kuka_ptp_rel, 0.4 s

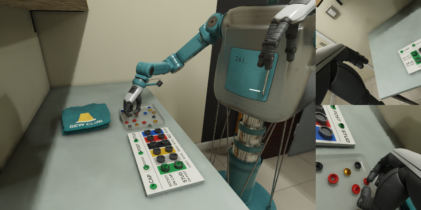R joints 28 43 -28 100 41 -59 10, 527 -276 29, 4 2 -100, 95 32 4, 4, tips 17 33 106, 18 61 108, 6 44 74. L joints 90 55 -48 136 77 -109 70, 398 222 349, 0 0 -100, -100 0 0, 96, tips 15 12 123, 21 -106 124, 4 -106 125. Torso joints 326. Base. Camera 866 431 429, -51 -76 -41, -83 56 0

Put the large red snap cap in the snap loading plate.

R: PTP_REL {A1 -0.69, A2 -0.81, A3 -0.50, A4 -0.81, A5 -1.12, A6 1.18, A7 0.04}
R: GRIP(4.0)
